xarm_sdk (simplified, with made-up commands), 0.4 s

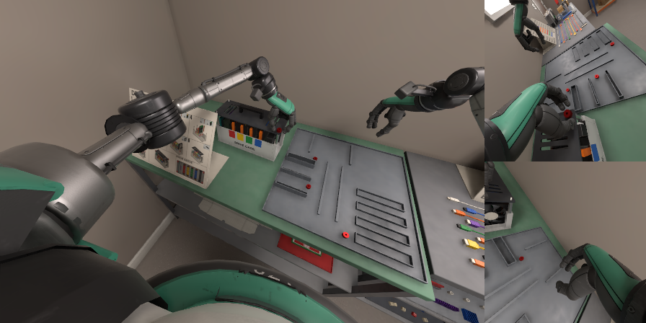R 610 -274 236, 0 -1 -100, 96 27 -1, 28, tips 15 25 124, 24 68 125, 7 68 125, -10 40 66, -21 39 60. L 592 28 183, 0 0 -100, -7 100 0, 26, tips 17 -27 124, 23 -68 125, 6 -67 125, -9 -40 61, -22 -40 54. Base. Head 17 49. Camera 86 22 572, 61 19 -77, 28 -96 -1
right.set_servo_cartesian([609.7, -274.5, 235.6, -179.7, 0.5, 105.5])
right.set_gripper_position(245)
right.move_thumb(14.9, 25.5, 124.0)
right.move_index(23.8, 68.0, 125.3)
right.move_middle(6.6, 68.3, 125.5)
right.move_ring(-9.8, 40.0, 65.9)
right.move_little(-21.4, 38.8, 59.8)
left.set_servo_cartesian([592.3, 28.3, 182.5, 179.9, 0.2, -175.8])
left.set_gripper_position(230)
left.move_thumb(17.1, -26.5, 124.0)
left.move_index(23.3, -68.0, 124.6)
left.move_middle(5.8, -67.0, 124.8)
left.move_ring(-9.5, -40.3, 60.8)
left.move_little(-21.8, -39.9, 54.4)
base.move(0.0, 0.0, 0.0)
head.move(16.5, 48.7)

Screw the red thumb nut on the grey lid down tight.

right.set_servo_cartesian([609.4, -274.4, 235.9, -179.7, 0.5, 105.5])
right.move_thumb(15.1, 25.0, 124.0)
right.move_index(23.8, 67.4, 125.2)
right.move_middle(6.6, 68.1, 125.5)
right.move_ring(-9.9, 40.0, 65.7)
right.move_little(-21.0, 39.3, 59.4)
left.set_servo_cartesian([593.0, 27.2, 185.4, 179.7, 0.7, -146.9])
left.set_gripper_position(225)
left.move_thumb(15.4, -26.7, 124.0)
left.move_index(23.3, -67.0, 125.6)
left.move_middle(5.7, -67.6, 124.8)
left.move_ring(-10.0, -40.3, 63.9)
left.move_little(-21.3, -39.1, 58.4)
base.move(0.0, -0.2, 0.0)
head.move(16.5, 48.5)
